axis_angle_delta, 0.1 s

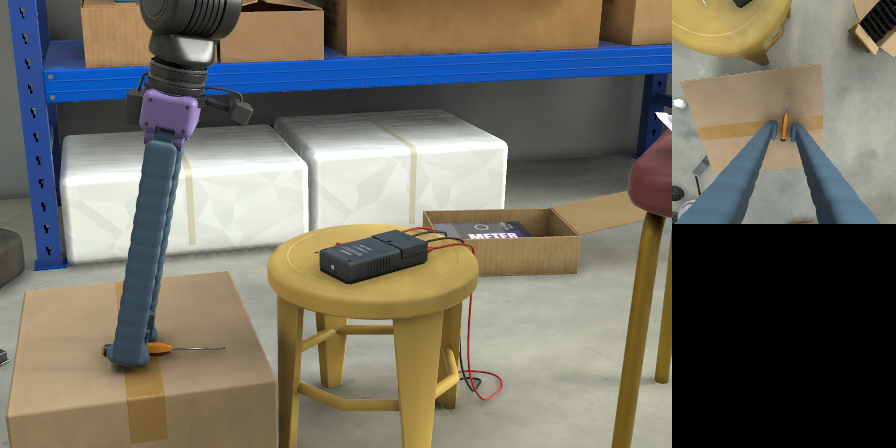R 978 -122 227, 18 11 -98, -52 85 0, 36. Camera 279 608 700, 47 -82 -32, -87 -49 0

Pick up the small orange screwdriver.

position: 0.0 0.0 -0.1; rotation: -0.06 -0.98 -0.21 0.3
